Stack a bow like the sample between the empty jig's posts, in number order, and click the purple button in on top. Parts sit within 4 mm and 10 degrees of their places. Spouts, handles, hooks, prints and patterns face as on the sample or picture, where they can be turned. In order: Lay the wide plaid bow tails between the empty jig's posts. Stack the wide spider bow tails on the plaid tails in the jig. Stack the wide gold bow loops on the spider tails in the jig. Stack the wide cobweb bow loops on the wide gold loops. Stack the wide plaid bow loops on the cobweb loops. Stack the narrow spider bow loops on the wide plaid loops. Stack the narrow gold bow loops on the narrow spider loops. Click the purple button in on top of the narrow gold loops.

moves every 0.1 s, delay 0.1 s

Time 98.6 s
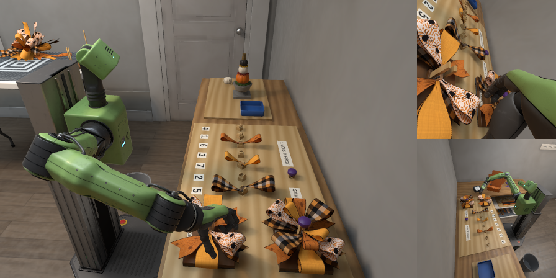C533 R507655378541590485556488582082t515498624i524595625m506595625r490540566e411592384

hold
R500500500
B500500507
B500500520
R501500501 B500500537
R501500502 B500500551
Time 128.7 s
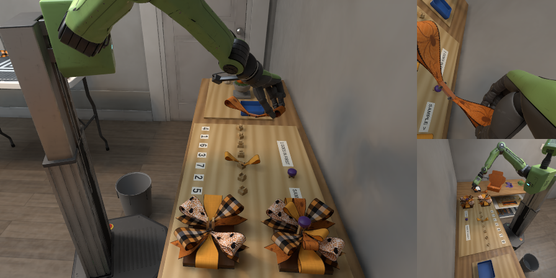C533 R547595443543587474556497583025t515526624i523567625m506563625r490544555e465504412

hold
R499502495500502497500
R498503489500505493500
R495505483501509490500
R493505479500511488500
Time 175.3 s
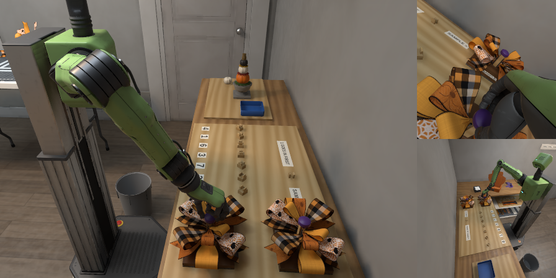C533 R499662405499600500600501493028t515523624i524565626m506567625r490543555e443550388

Rt500507499i499495498r500500501
hold
Rt500505499i499496499m500497499
R500499500t500502500i500499500m500499500
R500500500t500499499i500501500m500501500r500500499
Rt500498500i500503500m500503500
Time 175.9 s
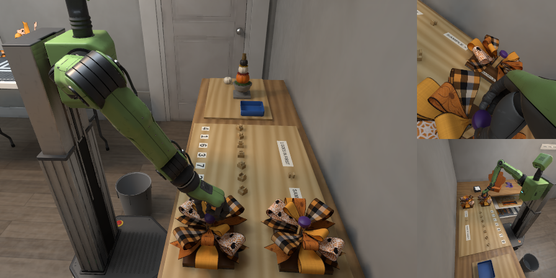C533 R499662405499600500600501492030t515521624i525566626m506567625r490543556e443550388

R499501500500500501500t500497500i500504500m500504500
Rt500496500i500506500m500505500
Rt500490500i500514500m500512500r500498505
Rt500493500r500497506
Ri499508500r500497507
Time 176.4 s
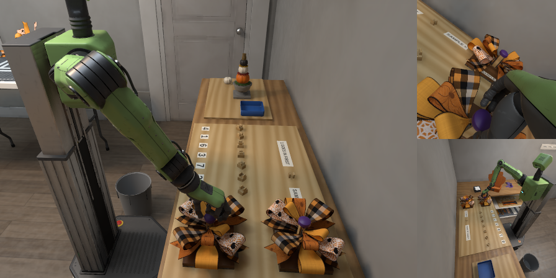C533 R499662404499600500600501493051t514513624i524579626m506579625r490541559e443550388

Rr500499506
hold
hold
R500498500500500500500r500500501
R499493499500500497500
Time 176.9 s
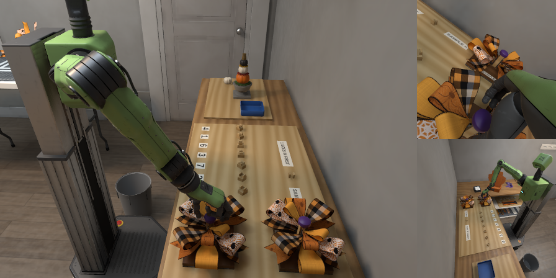C533 R499662404499600500600501493054t514512624i524581626m506581625r490540565e443550388

R499486499500499494500
R497479500499499490500
R496475502497500487500
R494474506494503487500
R492473510491504488500
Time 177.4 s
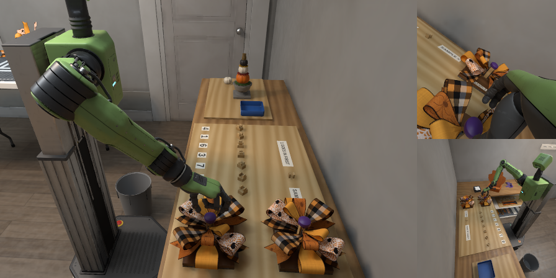C533 R498650405518598494598481492054t514512624i524581626m506581625r490540566e427553380

R488473514489502489500
R483475517489500491500
R480479518490498494500
R481484517491496496500
R486489514493495498500
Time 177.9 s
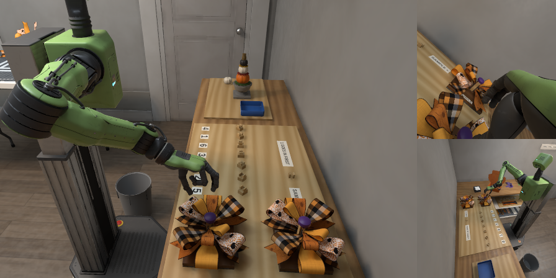C533 R490639413531593478595468499054t514512624i524581626m506581625r490540566e415561374

R490492511495496499500
R495496507
hold
hold
hold
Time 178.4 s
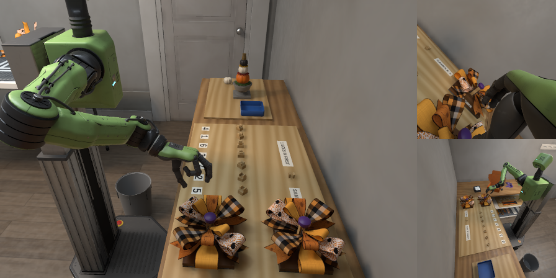C533 R488637415532592476595468502054t514512624i524581626m506581625r490540566e412563374

hold
hold
hold
hold
hold
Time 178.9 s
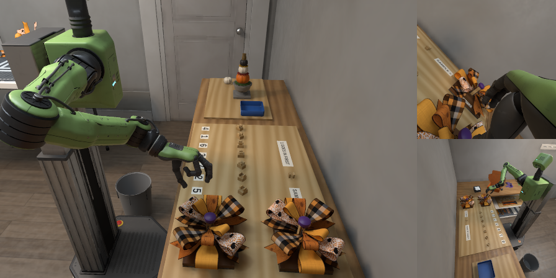C533 R488637415532592476595468502054t514512624i524581626m506581625r490540566e412563374

hold
hold
hold
hold
hold
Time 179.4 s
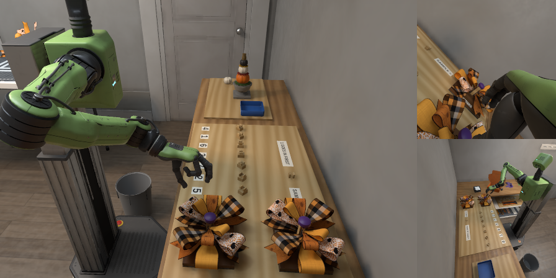C533 R488637415532592476595468502054t514512624i524581626m506581625r490540566e412563374

done
